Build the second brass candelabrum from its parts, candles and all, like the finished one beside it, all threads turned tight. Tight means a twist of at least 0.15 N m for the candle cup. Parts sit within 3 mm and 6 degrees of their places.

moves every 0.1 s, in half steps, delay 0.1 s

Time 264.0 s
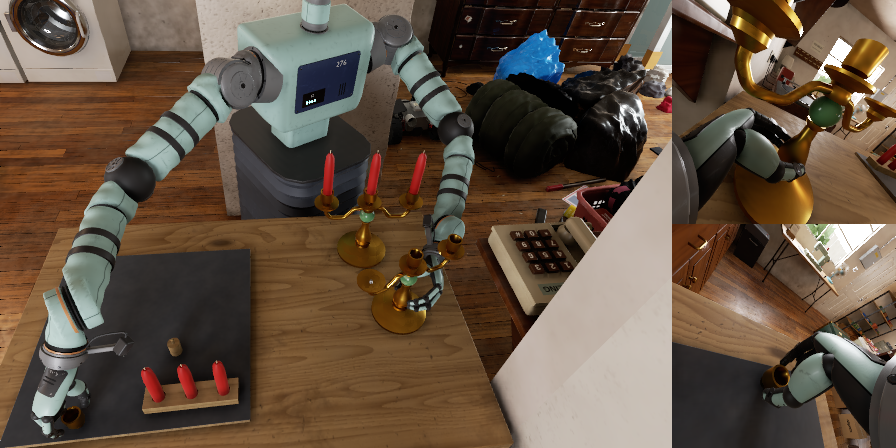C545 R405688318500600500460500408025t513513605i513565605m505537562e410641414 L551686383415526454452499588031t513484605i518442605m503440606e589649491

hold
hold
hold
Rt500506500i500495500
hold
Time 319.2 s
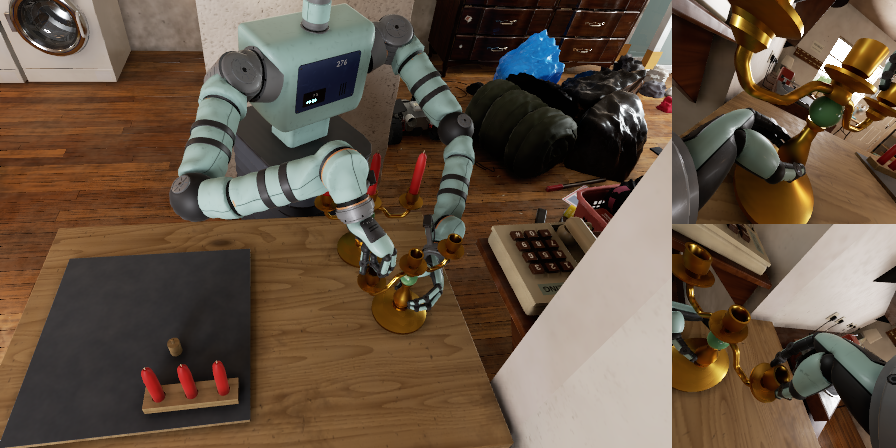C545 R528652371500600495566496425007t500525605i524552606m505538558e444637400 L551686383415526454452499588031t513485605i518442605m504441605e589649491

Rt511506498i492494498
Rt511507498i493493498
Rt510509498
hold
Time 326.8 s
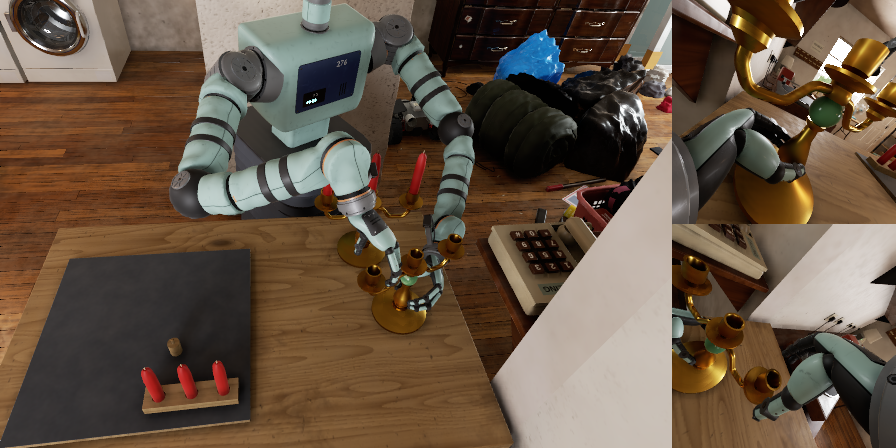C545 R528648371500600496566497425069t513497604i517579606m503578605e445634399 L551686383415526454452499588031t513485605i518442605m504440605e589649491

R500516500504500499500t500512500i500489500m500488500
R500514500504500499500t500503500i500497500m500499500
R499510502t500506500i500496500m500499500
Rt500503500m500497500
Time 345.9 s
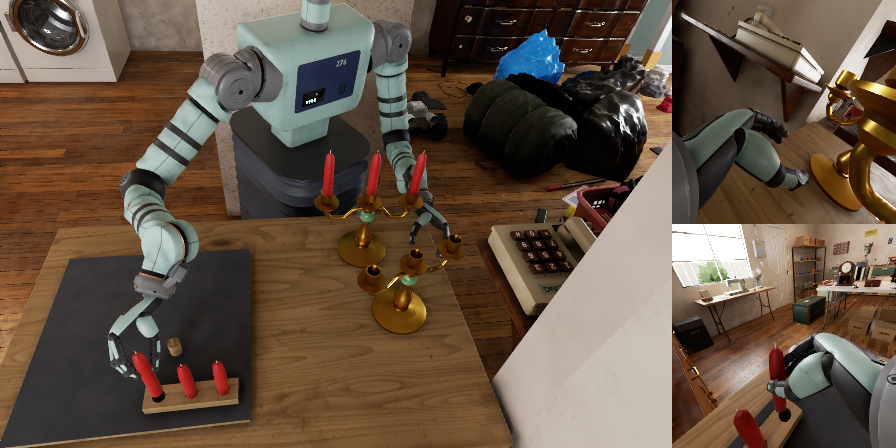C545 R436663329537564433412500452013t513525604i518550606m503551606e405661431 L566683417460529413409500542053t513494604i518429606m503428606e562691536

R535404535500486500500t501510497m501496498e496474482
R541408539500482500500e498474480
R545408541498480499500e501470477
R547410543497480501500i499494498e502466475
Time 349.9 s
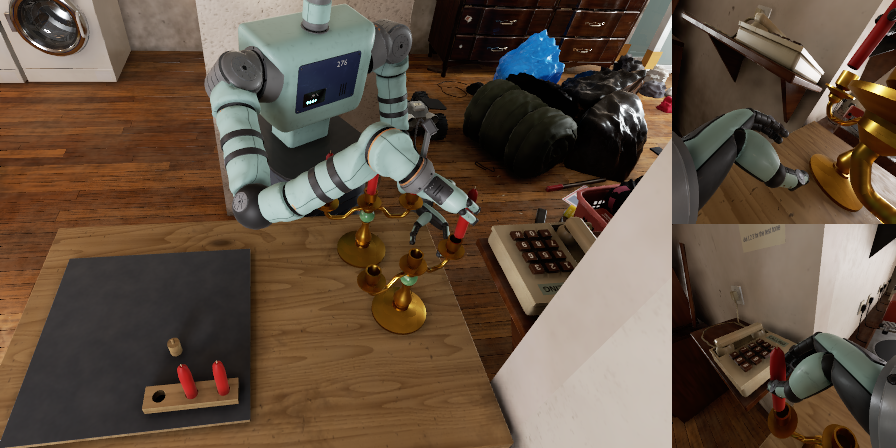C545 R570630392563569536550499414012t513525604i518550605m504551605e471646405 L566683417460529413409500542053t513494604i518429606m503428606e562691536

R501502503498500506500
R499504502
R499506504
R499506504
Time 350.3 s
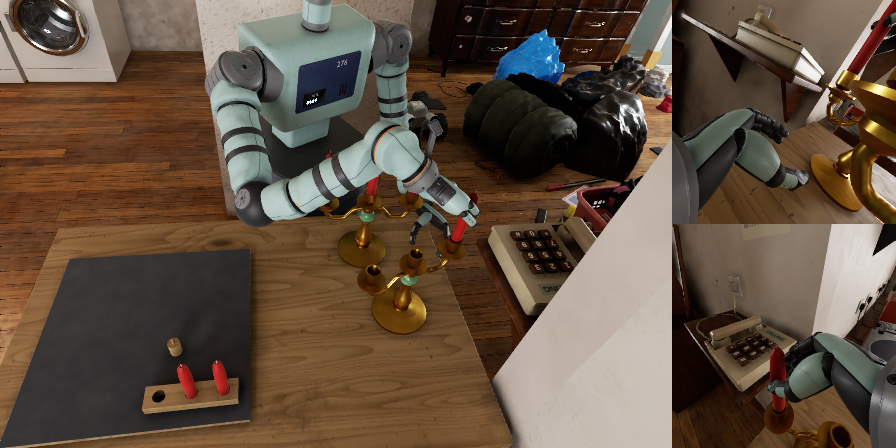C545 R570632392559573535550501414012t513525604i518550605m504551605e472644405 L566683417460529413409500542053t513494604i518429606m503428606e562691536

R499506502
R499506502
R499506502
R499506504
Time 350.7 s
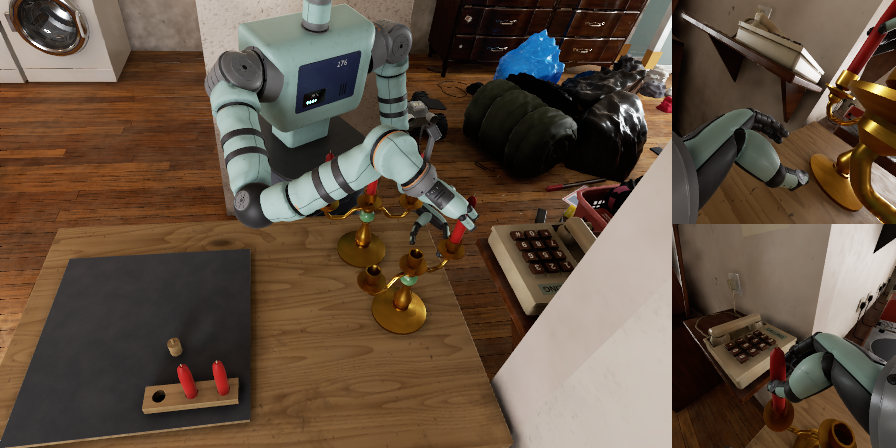C545 R570634392559573535550501414012t513525604i518550605m504551605e471645405 L566683417460529413409500542053t513494604i518429606m503428606e562691536

R499508504
R499508502
R499506502
R499504502
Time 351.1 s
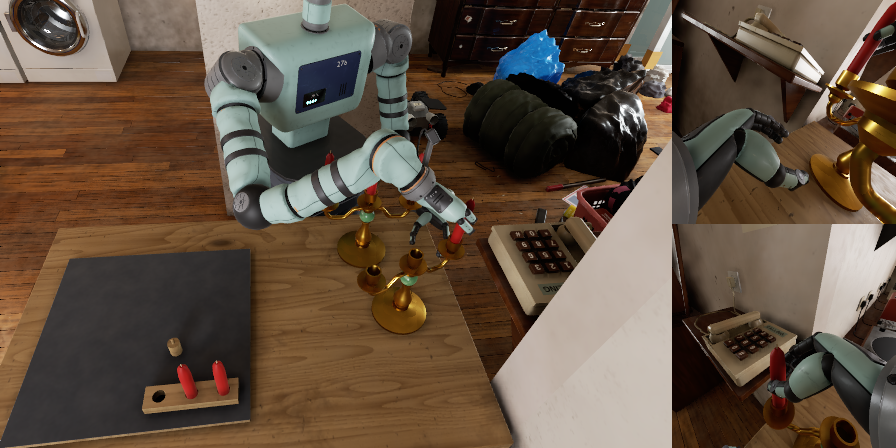C545 R570637392559573535550501414012t513525604i518550605m504551605e471647406 L566683417460529413409500542053t513494604i518429606m503428606e562691536

hold
hold
Rt501506499m500498499
Rt500502500i500499500m500499500
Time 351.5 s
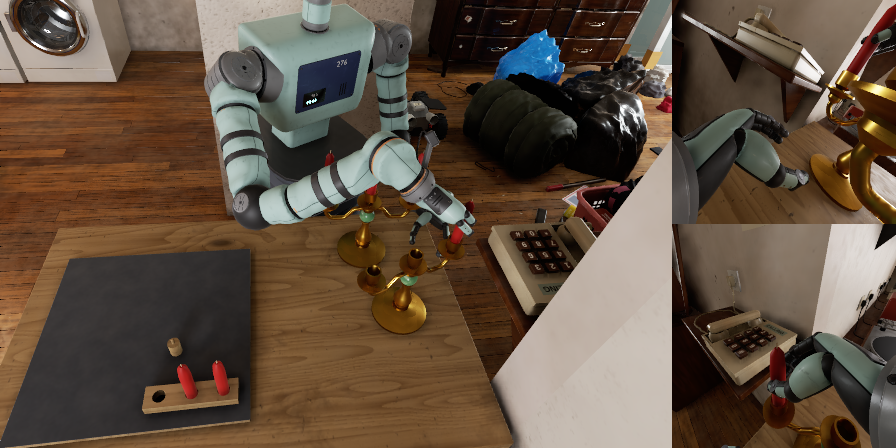C545 R570637392559573535550501414012t513526604i518550605m504551605e471647406 L566683417460529413409500542053t513494604i518429606m503428606e562691536

Rt500499500i500501500m500501500
Rt500499500
Rt500498500i500502500m500502500
Rt500498500i500503500m500503500
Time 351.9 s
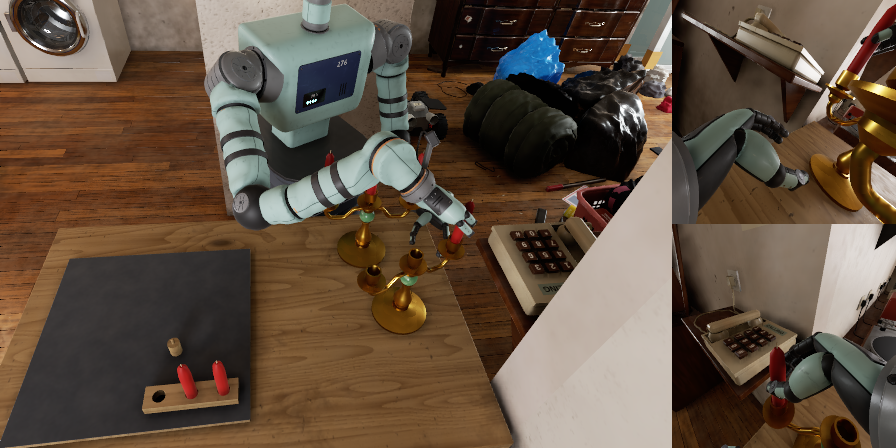C545 R570638392559573535550501414015t513524604i518551606m503552606e471647406 L566683417460529413409500542053t513494604i518429606m503428606e562691536

Rt500495500i500506500m500507500
Rt500493500i500510500m500509500
Rt500495500m500507500
hold
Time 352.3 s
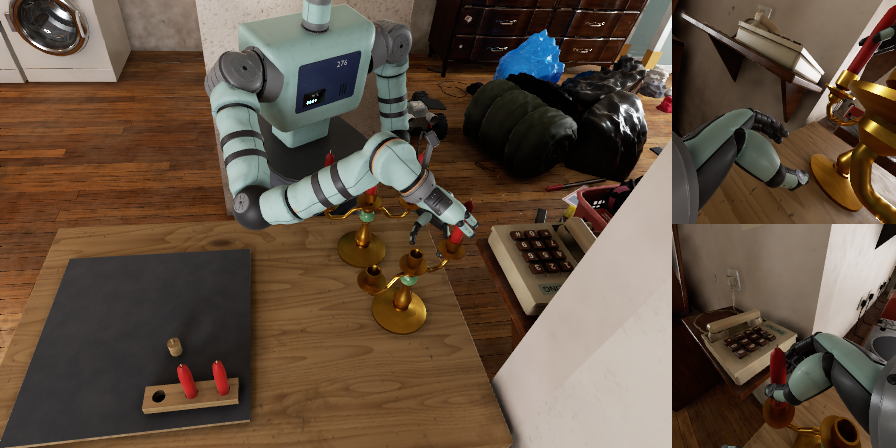C545 R570638392559573535550501414028t513519605i518558606m503560606e471647406 L566683417460529413409500542053t513494604i518429606m503428606e562691536

hold
hold
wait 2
R477484492
R456474481500502500500
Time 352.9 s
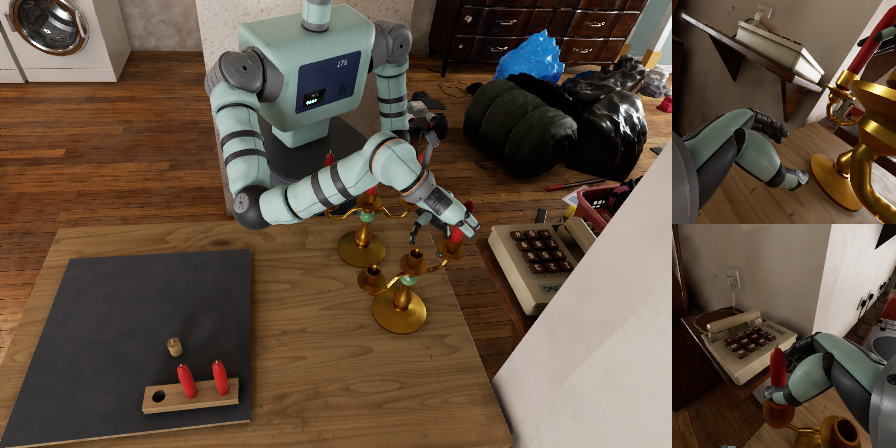C545 R570637392559573535550501414032t513517604i518562606m503562606e471647406 L566683417460529413409500542053t513494604i518429606m503428606e562691536

R431482472500510500500
R412498468499520497500
R403512467499528497500e422528507
R403522469499532497500
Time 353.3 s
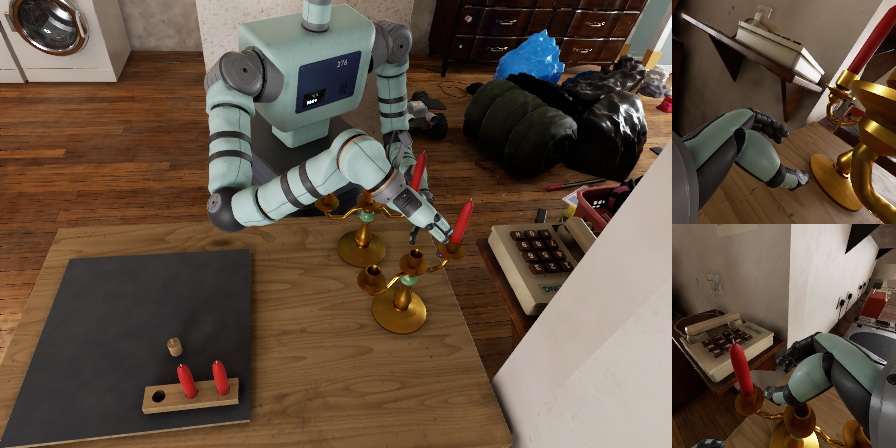C545 R554635385564572528541500409032t513517604i518562606m503562606e459647404 L566683417460529413409500542053t513494604i518429606m503428606e562691536

R405524470499534497500
R406524472501534498500
R406526472501534498500
R405526470499534497500
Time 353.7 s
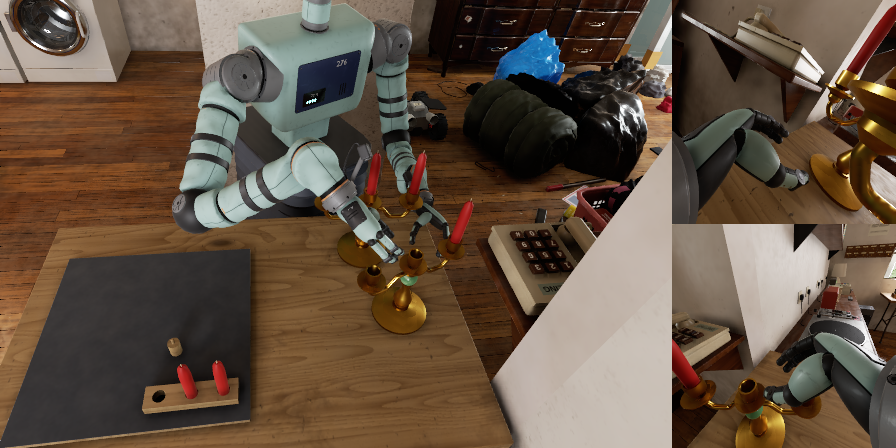C545 R533641377570570511516499401032t513517604i518562606m503562606e441653407 L566683417460529413409500542053t513494604i518429606m503428606e562691536

R405526470498534499500e433522534
R404526472498534499500
R405526470499534497500
R407524470501534498500
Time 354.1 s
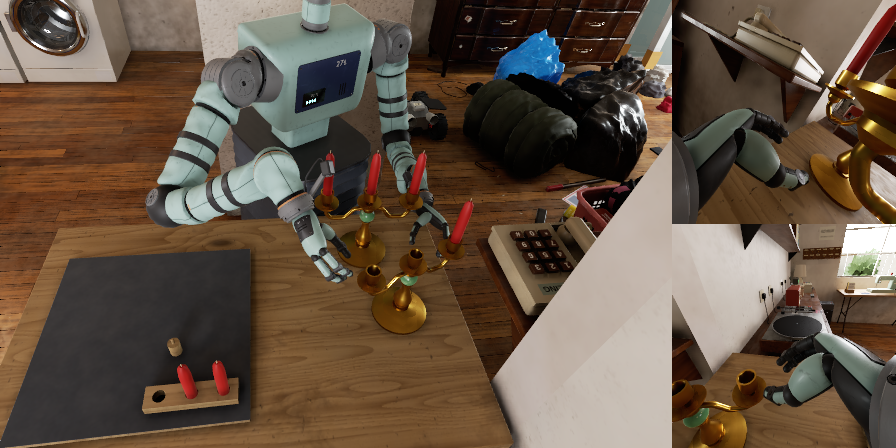C545 R512647370572569492491498400032t513517604i518562606m503562606e425658415 L566683417460529413409500542053t513494604i518429606m503428606e562691536

R407524470501534498500
R405526470499536497500
R405526470498536499500
R407524470498534499500
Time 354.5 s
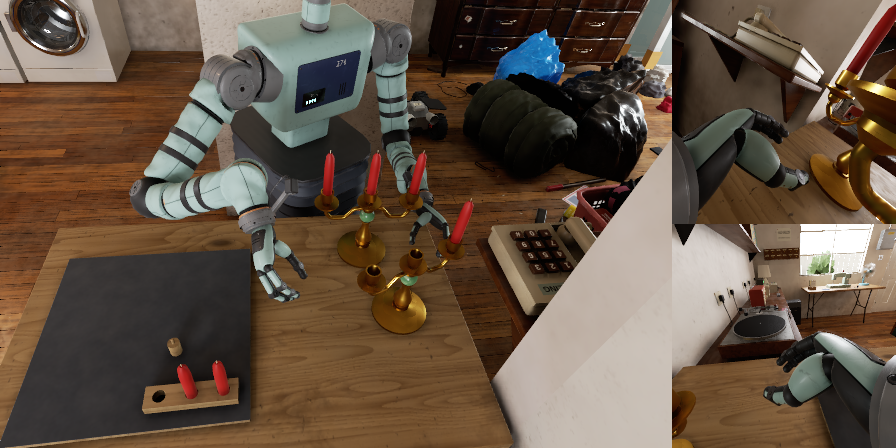C545 R491653362569567474466498406032t513517604i518562606m503562606e413661424 L566683417460529413409500542053t513494604i518429606m503428606e562691536

R407524470499534497500
R407526470499536497500
R407526470499536497500
R407526470499536497500
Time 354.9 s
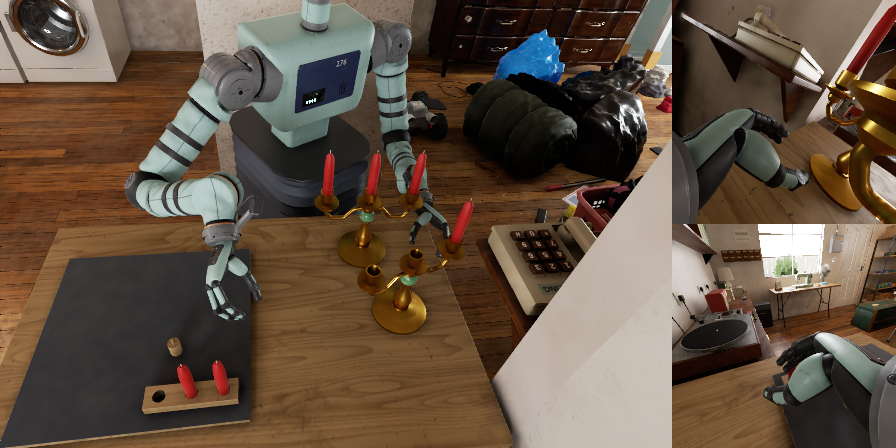C545 R471659354562566457444499417032t513517604i518562606m503562606e406665434 L566683417460529413409500542053t513494604i518429606m503428606e562691536

R407526470498536499500e488510528
R407526468498534499500e490508522
R412530466499534497500e499510516
R425536466501532498500e508512509
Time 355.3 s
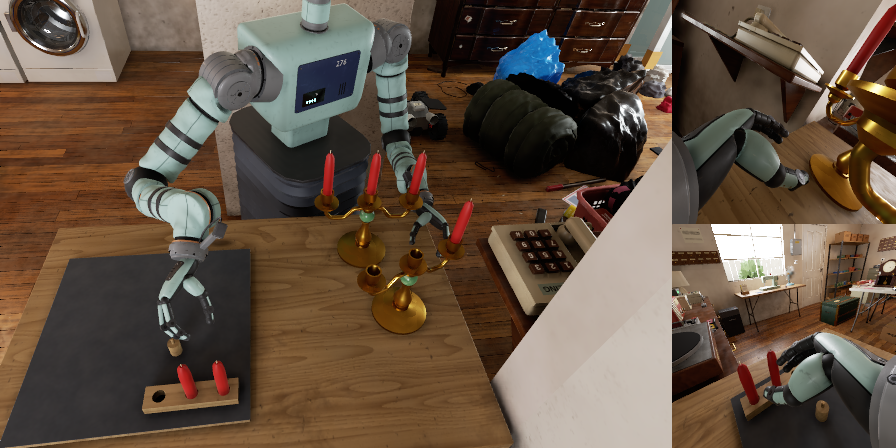C545 R450665346550564442425499434032t513517604i518562606m503562606e403667440 L566683417460529413409500542053t513494604i518429606m503428606e562691536

R459536471500520500500e513512500
R491534478e515512494
R502520488498504499500e512508496
hold
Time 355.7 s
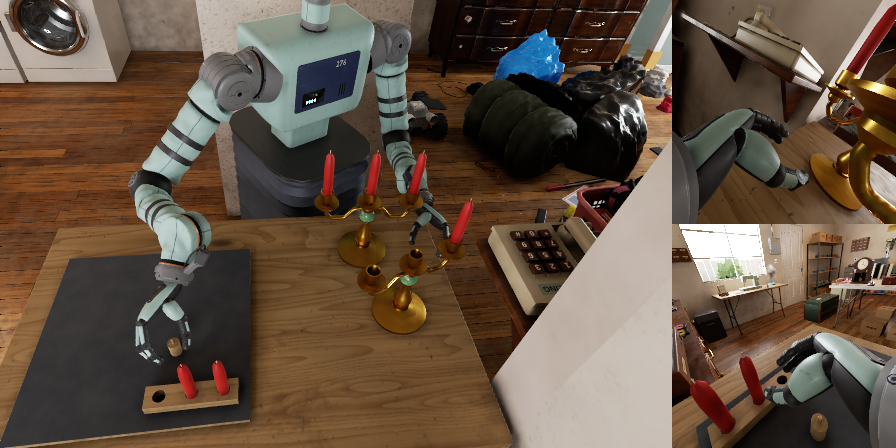C545 R443673340544564437418500443032t513517604i518562606m503562606e405669441 L566683417460529413409500542053t513494604i518429606m503428606e562691536

hold
hold
R510504491
R521512475502500501500
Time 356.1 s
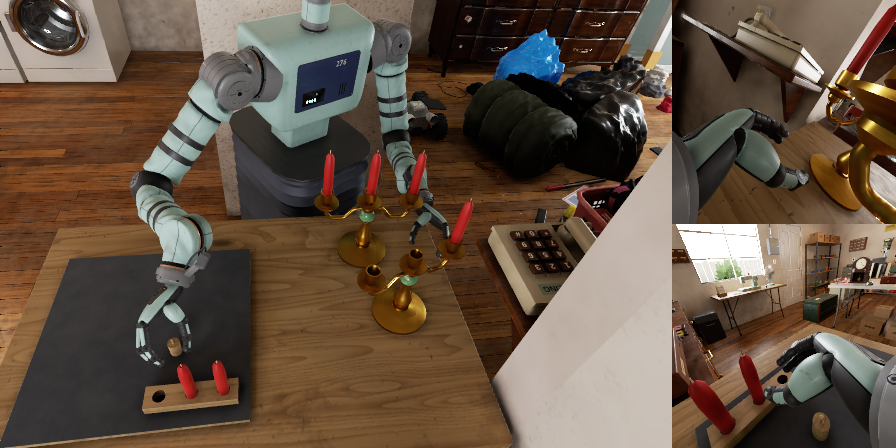C545 R443673339543564436417500444032t513517604i518562606m503562606e406670441 L566683417460529413409500542053t513494604i518429606m503428606e562691536

R525514470
R522510472
R518506479
R511504485
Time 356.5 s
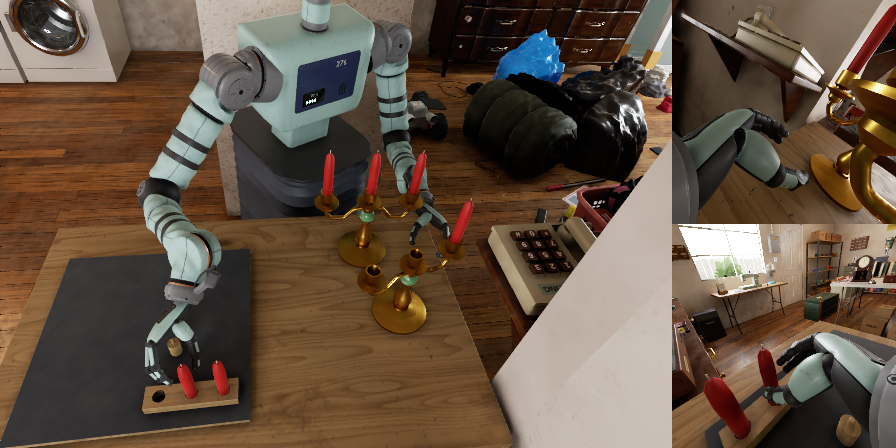C545 R448677332543564437417500444032t513517604i518562606m503562606e411670435 L566683417460529413409500542053t513494604i518429606m503428606e562691536

R506500494
hold
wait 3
Rt500505500i500494500m500494500
hold
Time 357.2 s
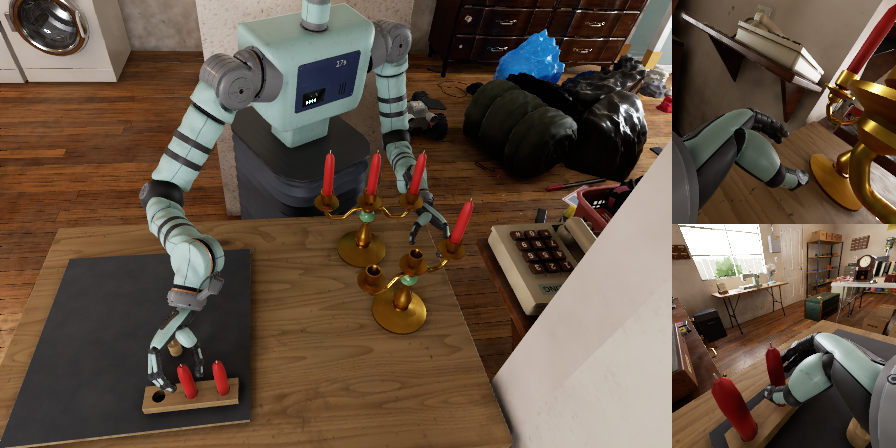C545 R449678331543564437417500444032t513517604i518562606m503562606e413670434 L566683417460529413409500542053t513494604i518429606m503428606e562691536

Rt500505500i500494500m500494500
Rt500505500i500494500m500494500
Rt500504500i500494500m500494500
Rt500504500i500494500m500494500
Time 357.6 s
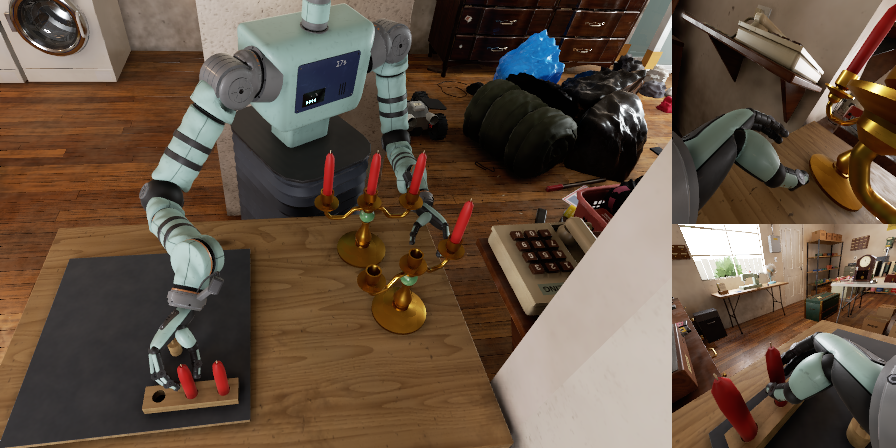C545 R449678331543564437417500444020t513522604i518555606m503555606e413670434 L566683417460529413409500542053t513494604i518429606m503428606e562691536

Rt500504500i500493500m500494500
Rt500499500m500499499
Rt500505499i499497499m500498499
Rt501510497i499496497m500497498
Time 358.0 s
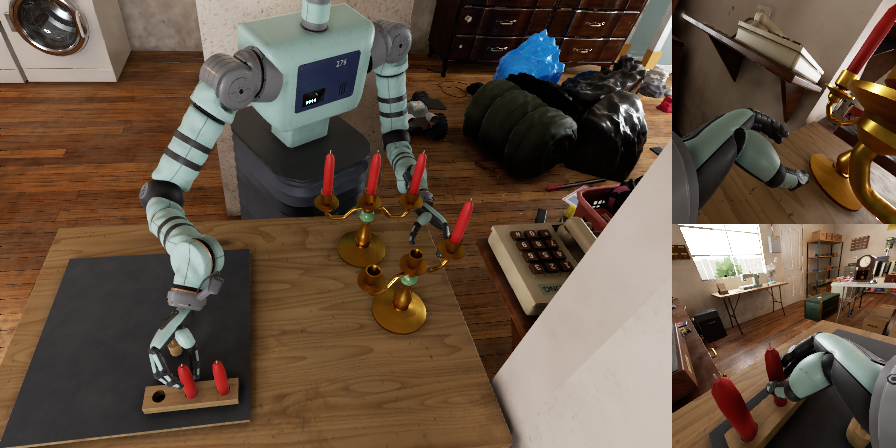C545 R449677331543564437417500444014t513523605i518550606m503551606e413670434 L566683417460529413409500542053t513494604i518429606m503428606e562691536

Rt501512497
Rt501509498
Rt500507498
hold
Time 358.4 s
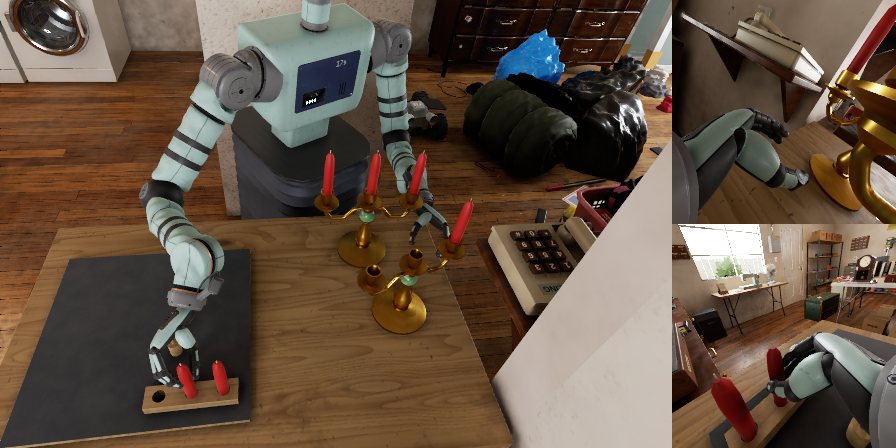C545 R449678331543564437417500444013t513525604i518550605m503551605e413670434 L566683417460529413409500542053t513494604i518429606m503428606e562691536

hold
R499484502e496492492
R499468502e498490489
R501452503e501488485
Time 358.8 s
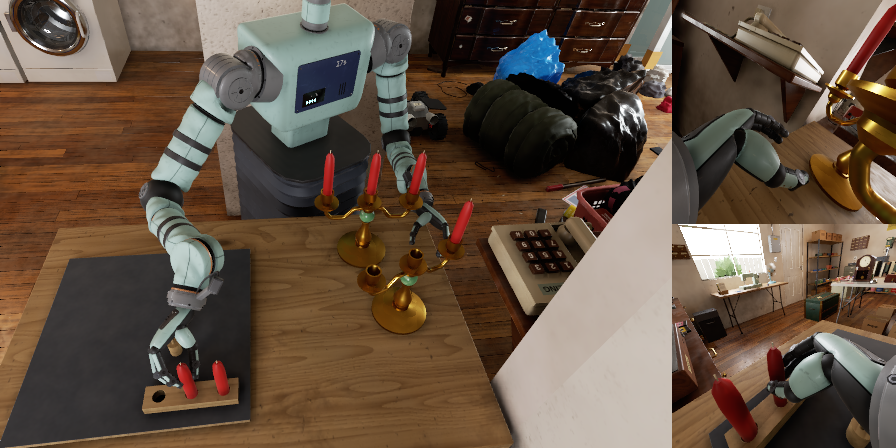C545 R449677331543564437417500444013t513525604i518550605m503551605e413670433 L566683417460529413409500542053t513494604i518429606m503428606e562691536

R504440506e501486484
R518428523499494502500e498488487
R535422541499486502500t501508498e498490489
R545420549500482500500t501509498i500495499e500490487
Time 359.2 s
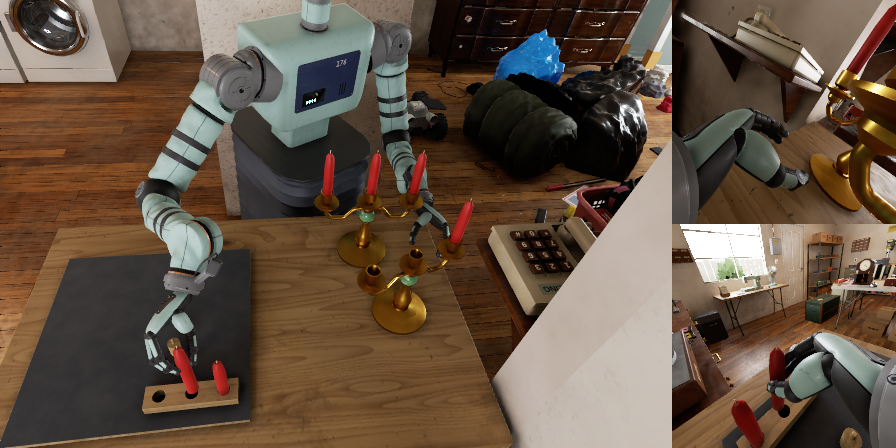C545 R451665333544564437418500442013t513525604i518550605m503550605e412667430 L566683417460529413409500542053t513494604i518429606m503428606e562691536

R550420553500480500500t501510497i500494498m500496498e503488484
R551422555500480500500e506486481
R553424554500478500500i499494498e513484475
R560428554500476500500e517480470
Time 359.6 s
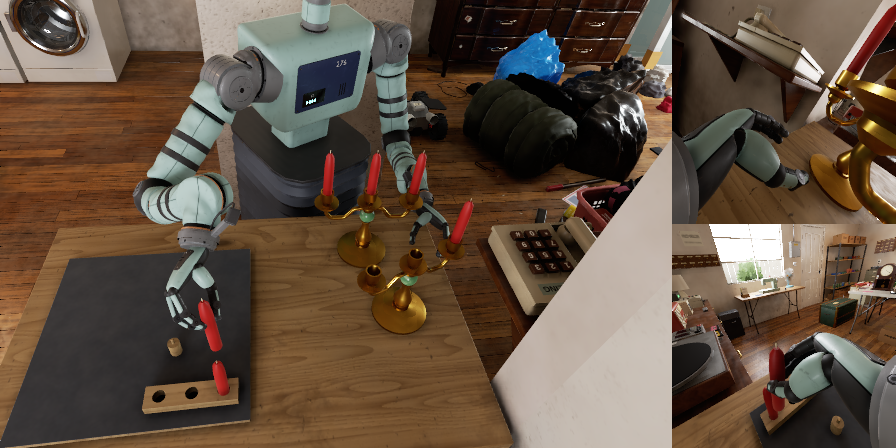C545 R461648344552565444427499432012t513525604i518550605m503550605e413665427 L566683417460529413409500542053t513494604i518429606m503428606e562691536

R567434552500476500500
R576444549500474500500
R583452547502470501500
R586460544502470501500
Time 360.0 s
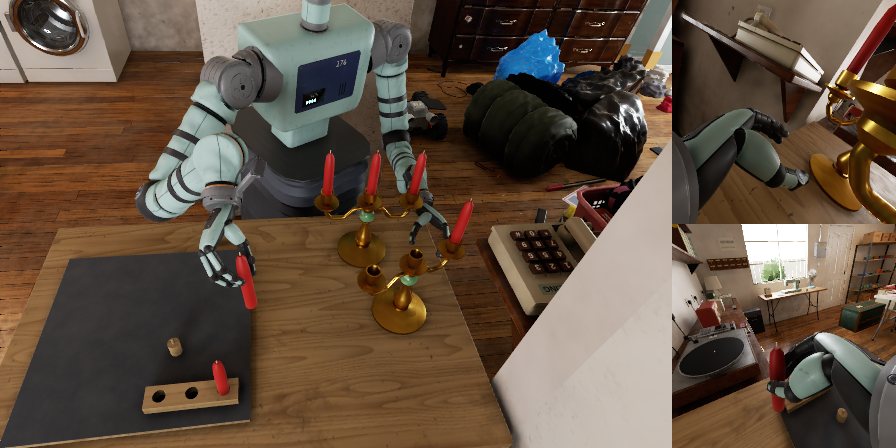C545 R476635355561565454440499420012t513525604i518550605m503550605e418660420 L566683417460529413409500542053t513494604i518429606m503428606e562691536

R591468542500470500500
R595476539500468500500
R598482535500466500500
R600488534500468500500
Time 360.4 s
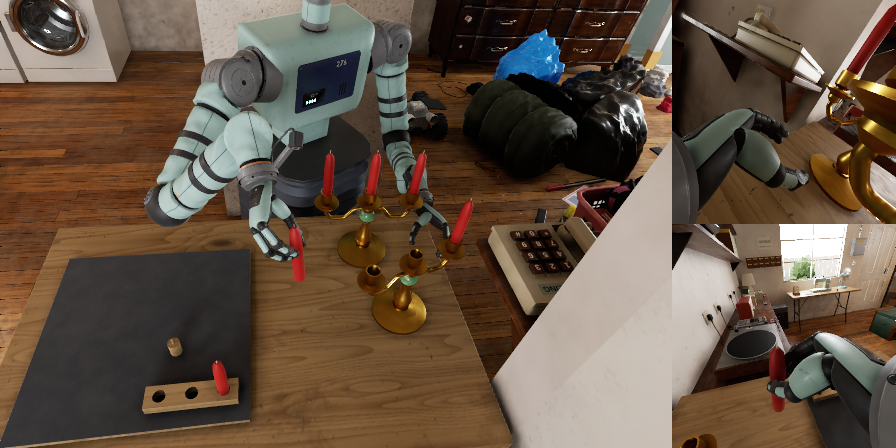C545 R496628364569566469460499408012t513525604i518550605m503550605e426655412 L566683417460529413409500542053t513494604i518429606m503428606e562691536

R601490532500468500500
R602490530502468501500
R601492532503468499500e572498487
R601492532501468498500
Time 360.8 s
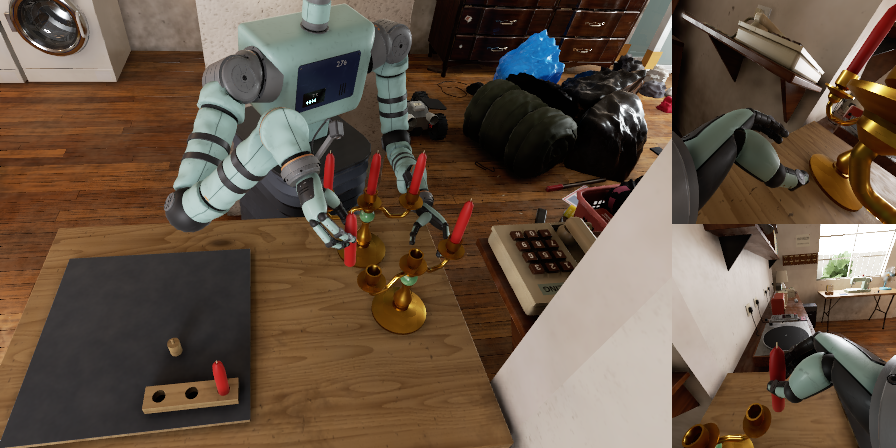C545 R517627371573567486482499402012t513525604i518550605m503550605e439653407 L566683417460529413409500542053t513494604i518429606m503428606e562691536

R601492532500468500500
R597496531500470500500
R587502530500474500500
R564514524499482497500
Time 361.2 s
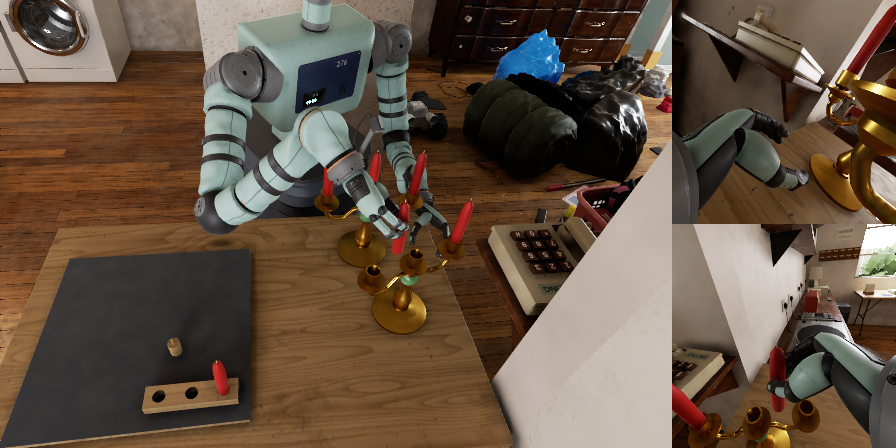C545 R539626378574567504506500400012t513525604i518550605m503550605e454651405 L566683417460529413409500542053t513494604i518429606m503428606e562691536

R538522517499492497500
R516516510t500508498i500495499
Rt499506499i500496499m501497499
hold
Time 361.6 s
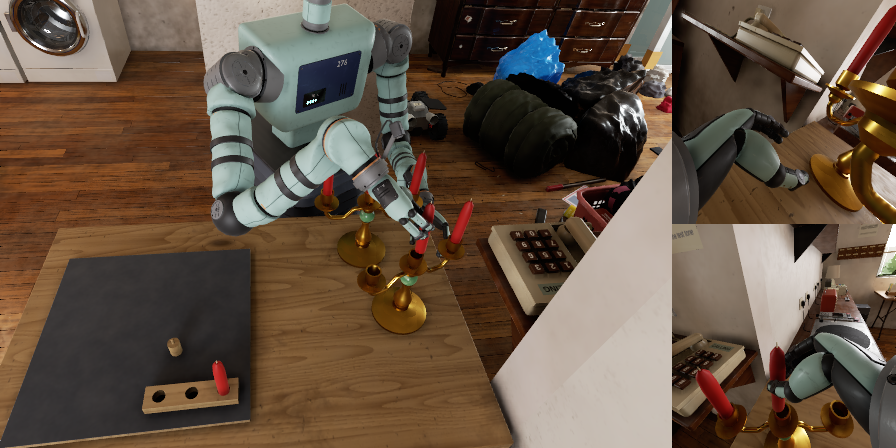C545 R549630381574567510514499401012t513525604i518550605m503550605e460654407 L566683417460529413409500542053t513494604i518429606m503428606e562691536

hold
R501500504499500504500t500507498
R499502504497500509500
R499502504497500509500
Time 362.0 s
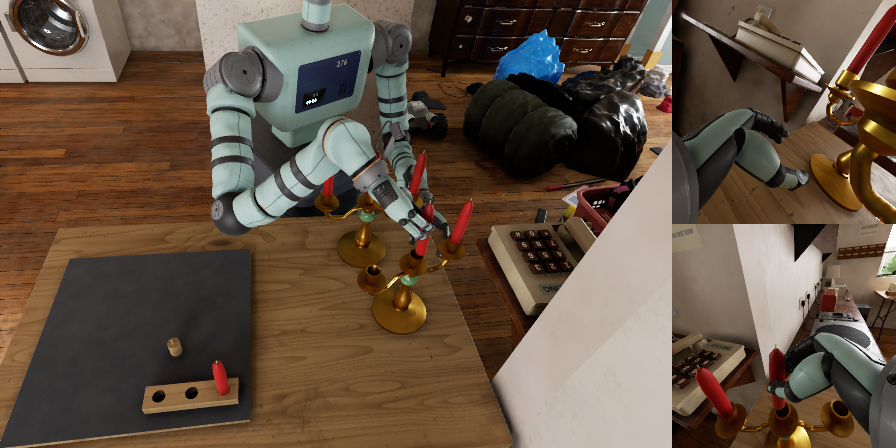C545 R549631382573567510514499401013t512525604i518550605m504551605e460653407 L566683417460529413409500542053t513494604i518429606m503428606e562691536

R499502504
R499504504
R499506504
R499506504
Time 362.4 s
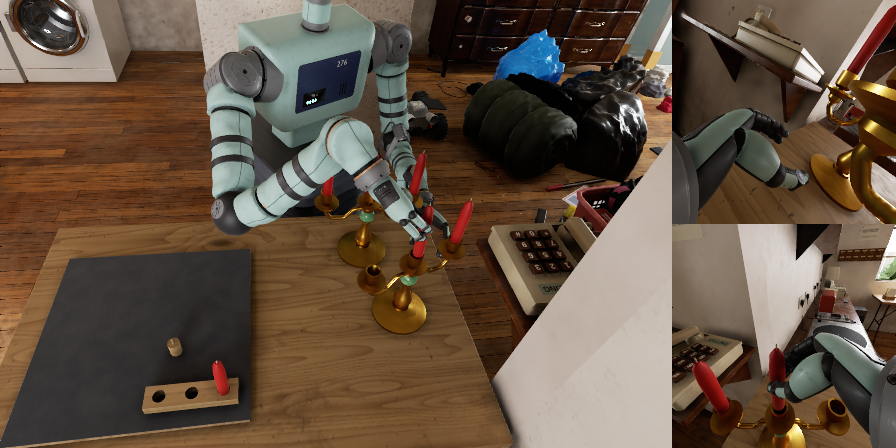C545 R548632382570570509514498401013t512525604i518550605m504551605e460653407 L566683417460529413409500542053t513494604i518429606m503428606e562691536

R499506502
R501506503
R501506503t501507498
R499506502
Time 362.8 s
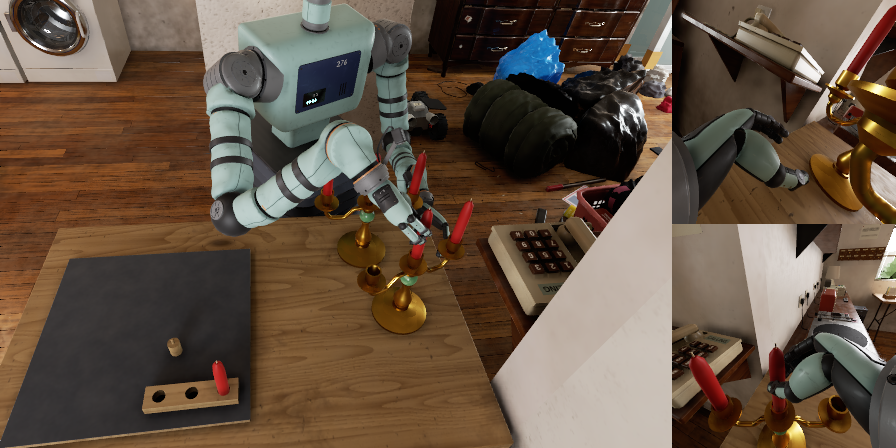C545 R548634382571570509514498401013t512525604i518550605m504551605e459654407 L566683417460529413409500542053t513494604i518429606m503428606e562691536

R499508504
R499508504
R499506502
R499502502
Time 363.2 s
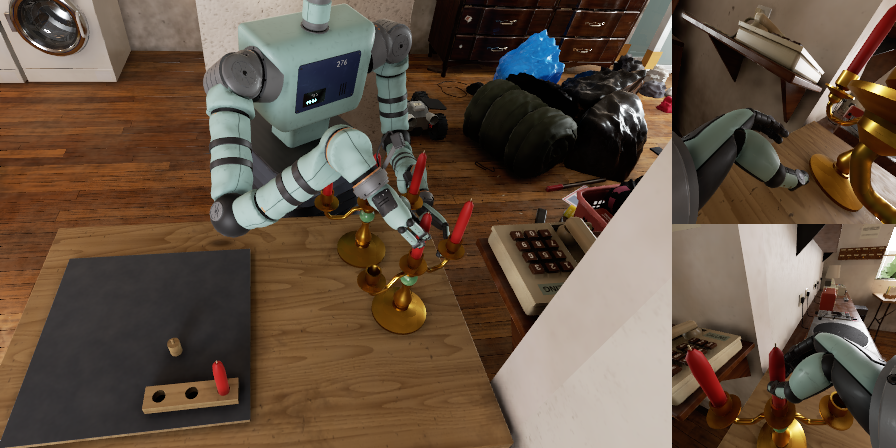C545 R548637382570570509514498401013t512525604i518550605m504551605e458656408 L566683417460529413409500542053t513494604i518429606m503428606e562691536

hold
hold
Rt501505499i500498499m500497499
Rt500502500i500499500m500499500
Rt500499500i500501500m500501500
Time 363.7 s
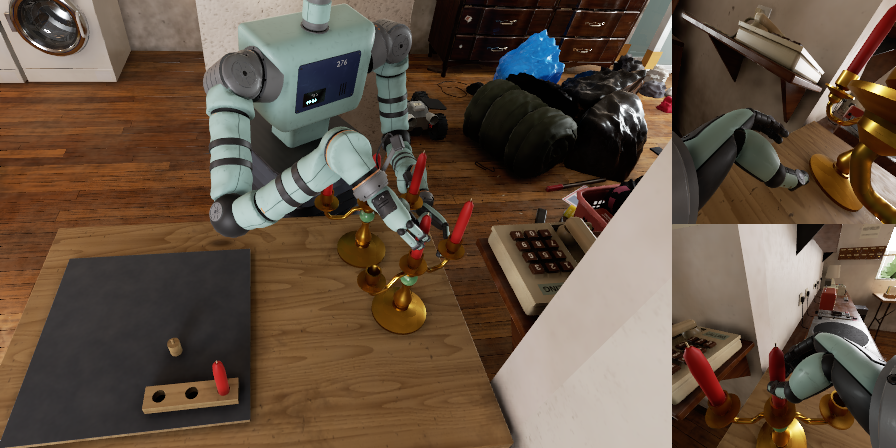C545 R548637382571570509514498401013t512525604i518550605m504551605e458656408 L566683417460529413409500542053t513494604i518429606m503428606e562691536

Rt500499500i500501500m500502500
Rt500498500i500502500m500502500
Rt500498500i500503500m500503500
Rt500494500i500507500m500507500
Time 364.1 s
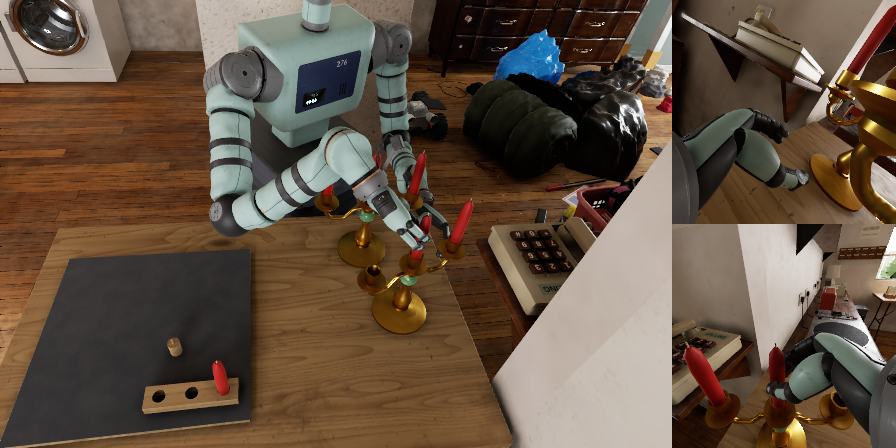C545 R548637382571570509514498401017t512523604i518552605m503553606e458656408 L566683417460529413409500542053t513494604i518429606m503428606e562691536

Rt500494500i500509500m500509500
Rt500496500
hold
hold
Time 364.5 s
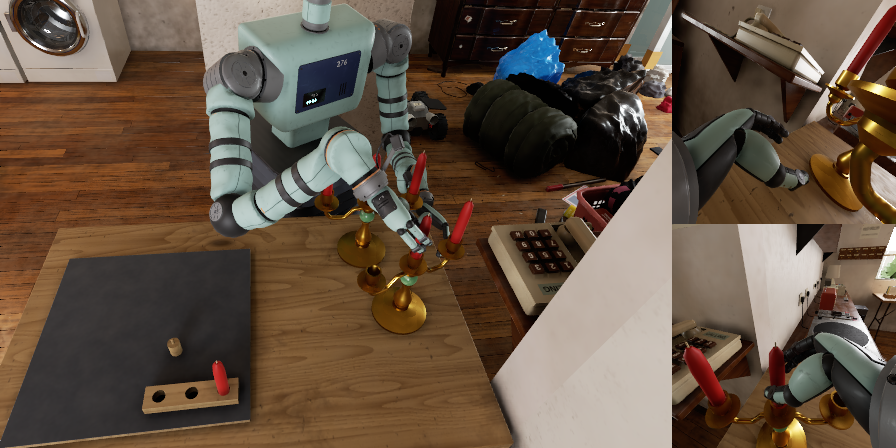C545 R548637382571570509514498401031t512518604i518560606m503561606e458656408 L566683417460529413409500542053t513494604i518429606m503428606e562691536

hold
Rt501500500
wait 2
R477484500
R451474496498502499500
R429486486498510499500
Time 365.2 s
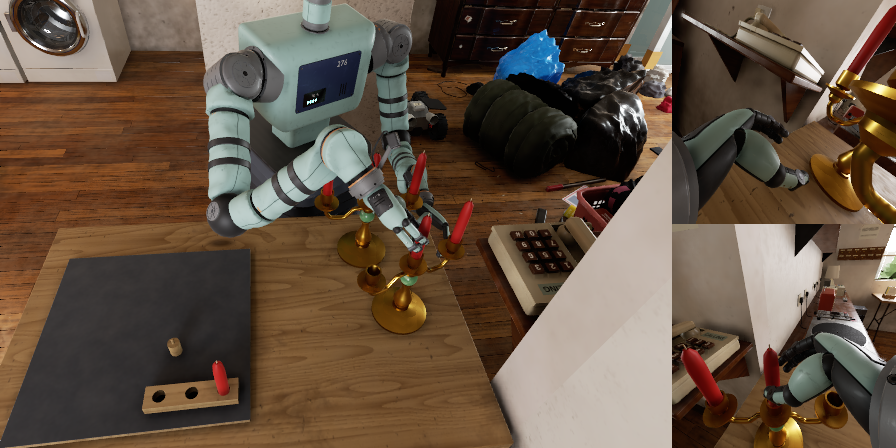C545 R545635381571570508514498401032t513517604i518561606m503562606e457656408 L566683417460529413409500542053t513494604i518429606m503428606e562691536

R413506477501520498500e441518512
R408522471501526498500
R410530467499528497500
R410532467499530497500
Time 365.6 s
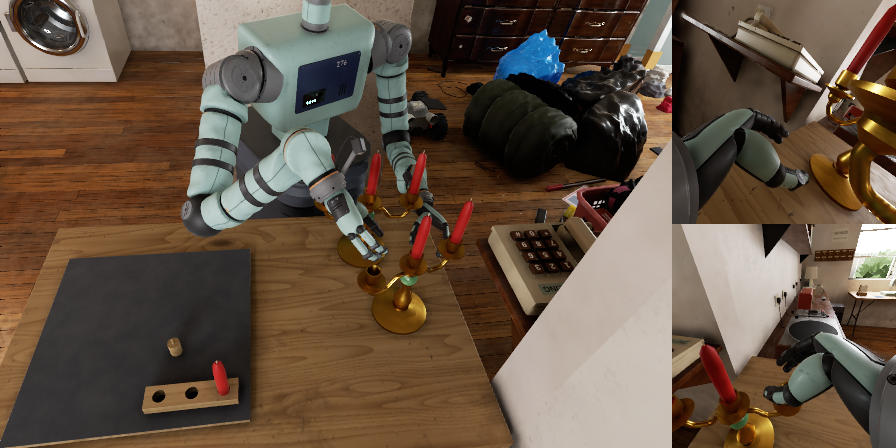C545 R526638375572569497498498400032t513517604i518561606m503562606e444659410 L566683417460529413409500542053t513494604i518429606m503428606e562691536

R410534467501532498500
R410534467501532498500
R412534468498532499500
R412534468498530499500
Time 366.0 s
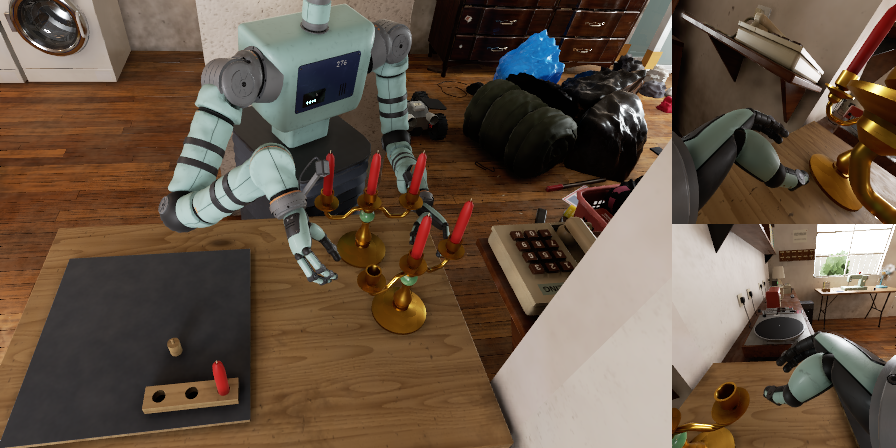C545 R506646367571568480475498403032t513517604i518561606m503562606e429664418 L566683417460529413409500542053t513494604i518429606m503428606e562691536

R412534468499530497500
R412534468499532497500
R412534466499532497500
R412536466501532498500
